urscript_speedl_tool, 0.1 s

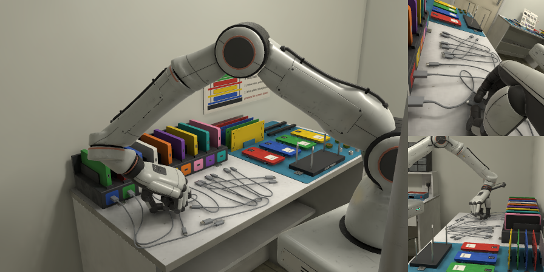R -110 575 972, 2 98 22, 98 -6 18, 0, tips 25 52 153, 26 80 156, 9 62 101, -14 57 90, -30 56 81. Base. Camera 572, -1 34 94, 100 2 0

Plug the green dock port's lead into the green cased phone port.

speedl(in_tool([0.000, 0.000, 0.000, 0.00, 0.00, 0.00]), a=5)
rq_move(254)
set_thumb([0.001, 0.012, -0.012])
set_index([0.000, -0.012, -0.011])
set_middle([0.001, 0.000, -0.014])
set_ring([0.001, -0.001, -0.015])
set_little([0.004, 0.000, -0.014])
set_base([0.000, 0.000, 0.00])
